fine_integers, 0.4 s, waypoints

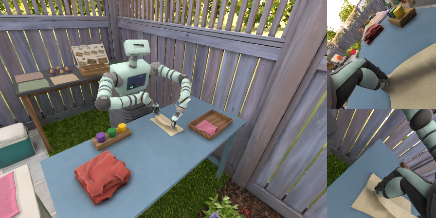R 405 -14 58, 1 4 -100, 24 97 5, 0, tips 12 33 105, 18 39 105, 4 40 106. L 618 -24 58, -1 0 -100, -22 98 0, 0, tips 13 -33 105, 19 -43 106, 4 -42 106. Base. Camera 1215 -728 775, -60 60 -53, 68 73 4
40465,-1419,5811,3767,31100,701,0,1170,3282,10529,1778,3939,10460,367,3977,10626,61808,-2429,5762,3429,-31175,30,0,1272,-3266,10509,1856,-4329,10576,437,-4225,10619,0,0,0

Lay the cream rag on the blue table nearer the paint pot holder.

40466,-2485,2631,3769,31097,683,0,1626,6300,9065,1494,2283,9510,438,2845,9931,61835,-3447,2620,3570,-31223,-48,0,1657,-6227,9028,1538,-2408,9579,427,-3135,9922,-2,-13,-1
